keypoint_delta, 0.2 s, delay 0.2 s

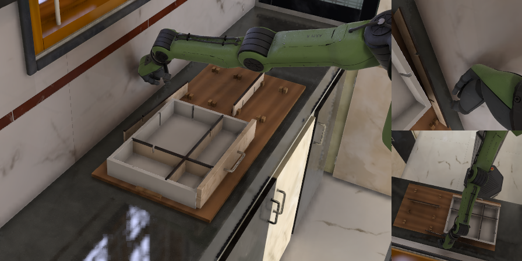R -59 894 1539, 40 76 51, -91 26 32, 14, tips 15 32 124, 21 61 125, 4 62 125, -12 62 122. Base. Camera 1017, 3 57 82, 100 -5 0

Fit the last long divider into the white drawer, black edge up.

R489490483504510479504513477t500500500i500500500m500500499r500500500 B500500500
